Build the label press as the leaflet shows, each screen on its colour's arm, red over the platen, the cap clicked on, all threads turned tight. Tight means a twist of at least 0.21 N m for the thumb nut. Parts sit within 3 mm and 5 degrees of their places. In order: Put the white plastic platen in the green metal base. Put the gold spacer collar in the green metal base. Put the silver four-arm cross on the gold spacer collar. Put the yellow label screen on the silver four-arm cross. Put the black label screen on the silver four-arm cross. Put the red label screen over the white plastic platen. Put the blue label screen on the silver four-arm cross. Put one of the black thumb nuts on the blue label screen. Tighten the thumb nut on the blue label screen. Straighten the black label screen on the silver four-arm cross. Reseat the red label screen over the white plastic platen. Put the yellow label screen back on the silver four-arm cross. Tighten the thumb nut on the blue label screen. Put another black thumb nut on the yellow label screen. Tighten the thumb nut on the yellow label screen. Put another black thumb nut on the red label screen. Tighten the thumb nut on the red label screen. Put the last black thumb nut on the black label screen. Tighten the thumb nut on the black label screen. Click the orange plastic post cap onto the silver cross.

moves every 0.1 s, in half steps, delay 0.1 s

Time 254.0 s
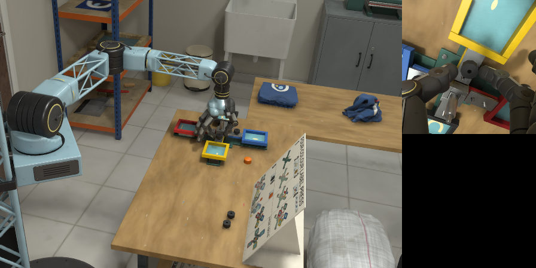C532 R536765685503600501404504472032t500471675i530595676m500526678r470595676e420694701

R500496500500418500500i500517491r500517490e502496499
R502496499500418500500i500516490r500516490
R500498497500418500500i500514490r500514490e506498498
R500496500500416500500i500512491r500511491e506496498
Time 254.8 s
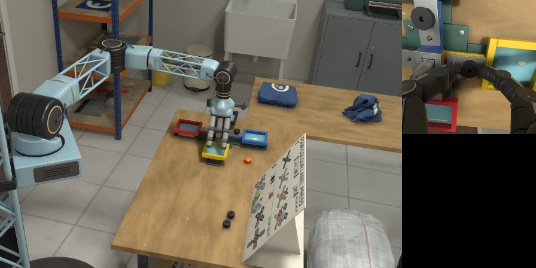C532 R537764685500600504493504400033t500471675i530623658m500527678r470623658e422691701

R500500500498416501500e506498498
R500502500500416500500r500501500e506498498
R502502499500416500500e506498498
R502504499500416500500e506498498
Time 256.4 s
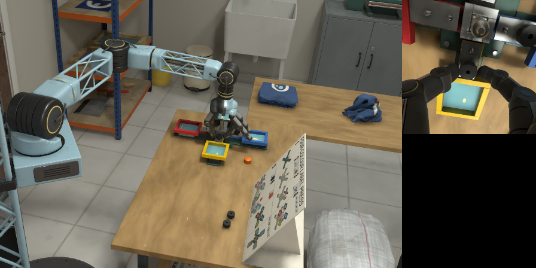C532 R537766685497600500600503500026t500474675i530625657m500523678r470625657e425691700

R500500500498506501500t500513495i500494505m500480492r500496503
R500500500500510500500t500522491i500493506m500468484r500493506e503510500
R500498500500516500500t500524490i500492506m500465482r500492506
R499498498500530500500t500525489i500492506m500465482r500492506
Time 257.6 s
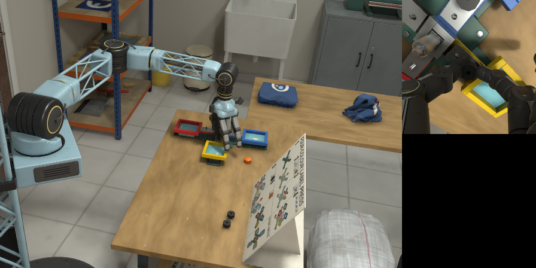C532 R537766684498600503545503411019t500477675i530600674m500519677r470601674e424692700

R500500500500584500500
R500498500502584499500i500497501m500468485r500498500e490500503
R498498501502584499500e490502503
R498498501500584500500t500521492r500498501e490506503
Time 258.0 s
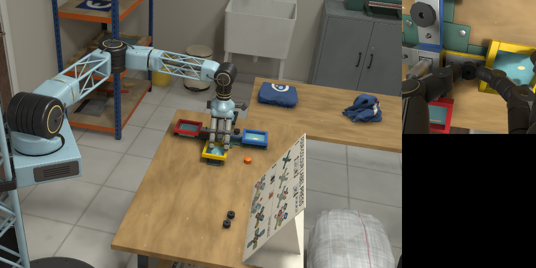C532 R537766684501600504486504401019t500477675i530596676m500520677r470596676e422692700

R498498501500584500500
R498498501500582500500t500520492m500469485e490504503
R498498501500582500500t500519492m500470486e494506502
R500500500500582500500m500471487r500499500e494510502
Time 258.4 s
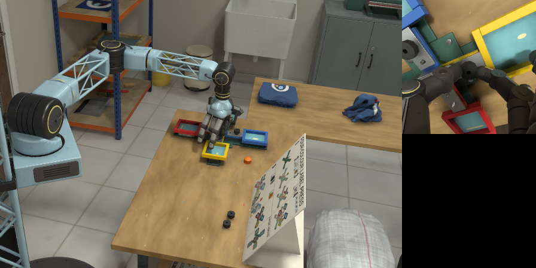C532 R536766685502600502432503427019t500477675i530595676m500520677r470595676e421693701

R501498502502582499500t500518493
R501498502502576499500m500472487e496502501
R501498502502568499500
R500500503500564500500m500472488e498508501
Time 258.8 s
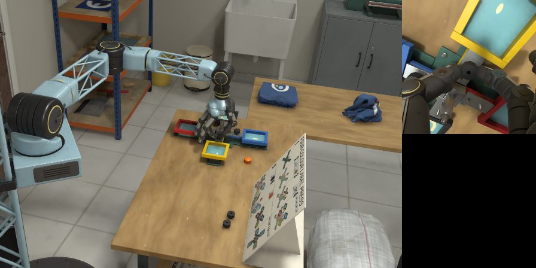C532 R536766685504600501403504476020t500477675i530595676m500520677r470594676e420694701

R498498501500560500500t500517493e496488501
R498500501500540500500
Re497486500
hold
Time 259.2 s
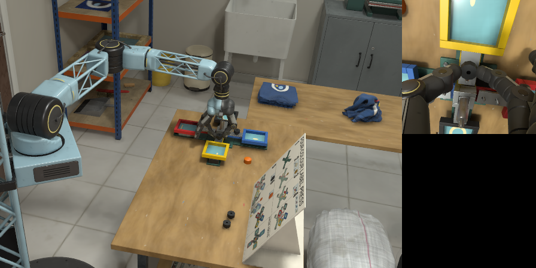C532 R536766685504600500401504511020t500477675i530595676m500520677r470594676e419692702

Rm500473488
Rt500514495m500477491
Rt500506498m500490497
R503498500500498500500t500499500m500500501
R503500500500496500500m500501500
R502500499500492500500t500499500
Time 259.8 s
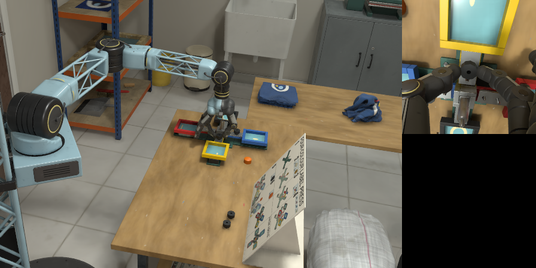C532 R536766685503600500401503510023t500476675i530595676m500522678r470594676e419691701

R500500500500486500500m500500499
R500500500500476500500t500498500m500501499
R500498500500456500500t500496499m500502499e500498500
R500496497500434500500t500496500
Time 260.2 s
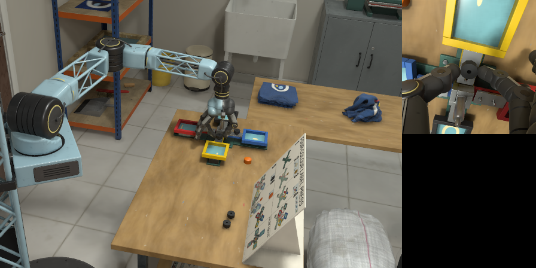C532 R536766685503600500400503497026t500474675i530595676m500523677r470594676e419691701

R500494497500422500500t500498500e502490499
R500494497500418500500t500501500
R502496499500418500500t500501500e506494498
R502496499500418500500t500500501i500514492m500502501r500515492
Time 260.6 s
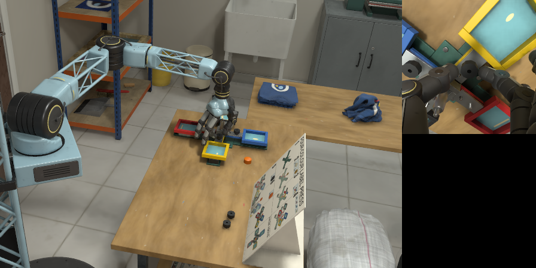C532 R536765685503600502417504444029t500472675i530595676m500525677r470594676e420688701

R499500498500418500500t500499501i500517491r500517491e506494498
R499498498500416500500t500498501i500517490m500502501r500517490
R500500500500416500500i500515490r500516489e510496497
R503498500500416500500i500513490m500501500r500513490
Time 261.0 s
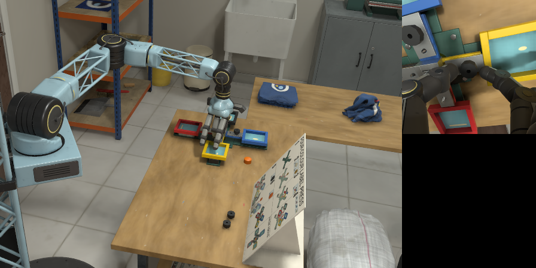C532 R537765684502600503464504407032t500471676i530612667m500526678r470612667e421687700

R502500499498416501500i500510492r500510492e512494495
R500498500500414500500e507492496
R500502497500414500500e506500498
R502502499500416500500r500501499
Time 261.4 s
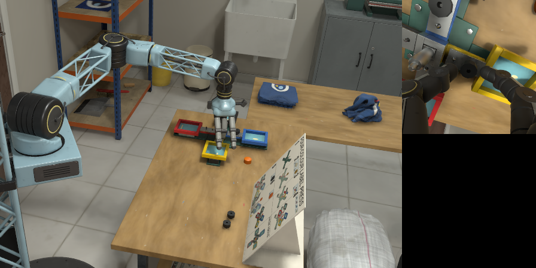C532 R537764685499600504526504403033t500471676i530624658m500527678r470624658e423685700

R502502499498416501500i500501499e507494496
R500502500500414500500e506498498
R500504500500414500500
R500504500500426500500e506496498
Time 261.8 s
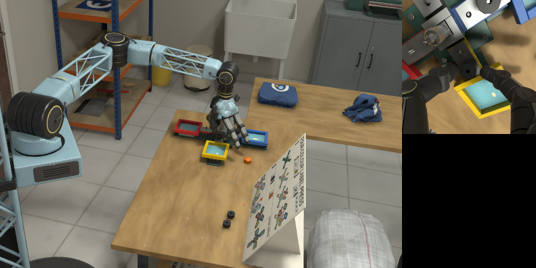C532 R537765684497600502577503437033t500471676i530625657m500527678r470624657e424684699

R500502500500460500500
R500500500500488500500
hold
hold
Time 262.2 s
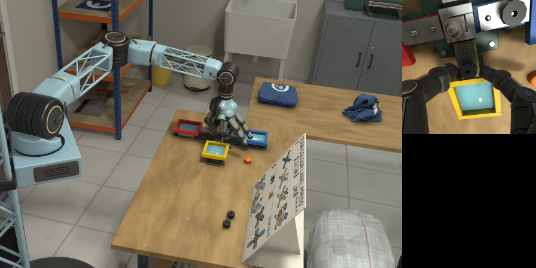C532 R537766684497600501591503459033t500471676i530625657m500527678r470624657e425684699

R500500500
Re502474496
Re506458492
Re508446488
Re508452488
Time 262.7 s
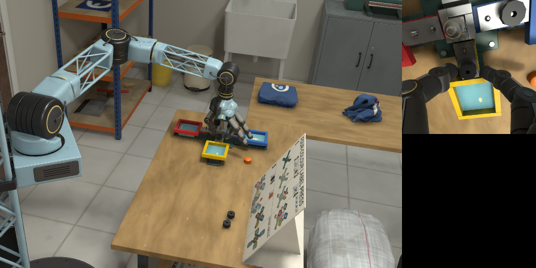C532 R537766684497600502591503459033t500471676i530625657m500527678r470624657e426679698

Re510452487
Re511454485
Re510454484
R500502500e512446480
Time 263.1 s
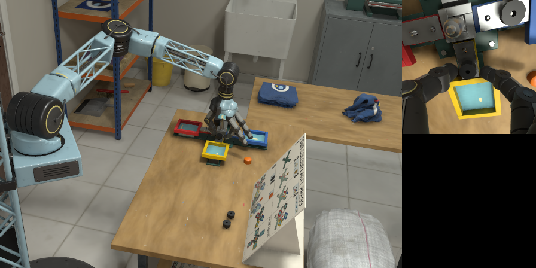C532 R537765684497600502591504459033t500471676i530625657m500527678r470624657e427670696

Re515446477
Rt500501500e513458481
R500500500500474500500t500504500m500497500
R500498500500438500500t500505500m500496500
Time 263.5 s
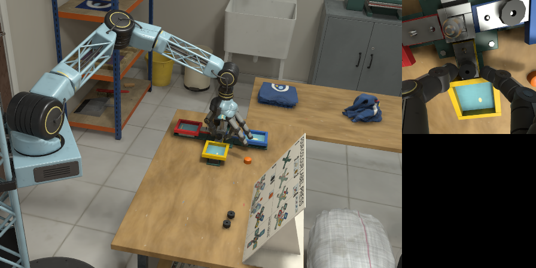C532 R537766684497600502591504459033t500471676i530625657m500527678r470624657e430660691

R500500500500420500500t500505500m500496500
R500500500498448501500t500499500m500496501
R502500499t500503499m500497499
R502500499500504500500t500512496i500495504m500485494r500495504
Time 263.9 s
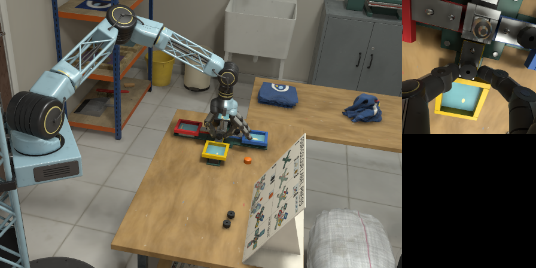C532 R537766685496600500600504501026t500474676i530625657m500523678r470624657e432655688

R500500500500508500500t500521492i500493506m500473488r500493506e495508504
R502498499500516500500i500493506m500475489r500492506e495512507
R502498499500528500500t500520493i500492506m500474489r500492506
R502498499502552499500t500520492i500492506m500473488r500492506
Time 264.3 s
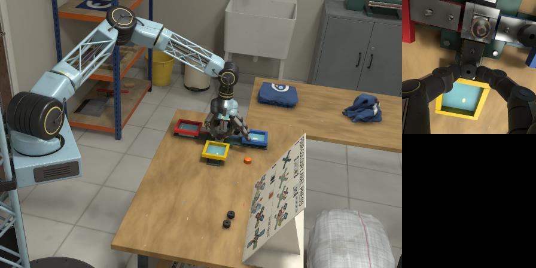C532 R537766685496600500600504495020t500476675i530619662m500520677r470618662e431656689

R499500498502576499500t500521492i500492506m500472487r500492505e492516509
R499498498500588500500t500520492i500492505m500473488r500492505
R500498500500590500500i500492505r500492505e488522513
R500498500500588500500t500519493i500492505m500474489r500492505
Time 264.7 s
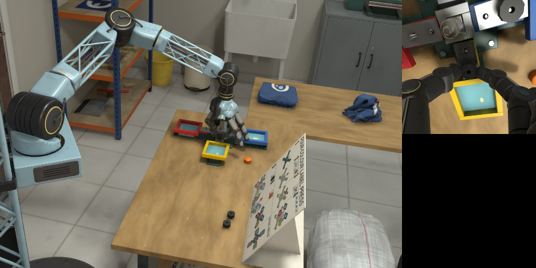C532 R537766684497600502586504449020t500477675i530610669m500520677r470608669e430659691

R500500500500588500500i500492505r500492505e489520512
R499500498500588500500t500518493i500493504r500492504
R499498498500588500500t500517494i500496502m500476490e486520512
R500498500502586499500
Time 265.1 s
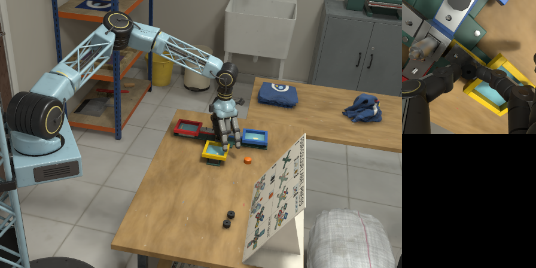C532 R537766684498600503538504407020t500477675i530600674m500520677r470599675e428663693

R500500500500586500500i500499500r500497501e486522512
R498498501500584500500
R500500500500584500500t500516494i500498501m500478491e488520510
R500498500502584499500t500515494i500497501
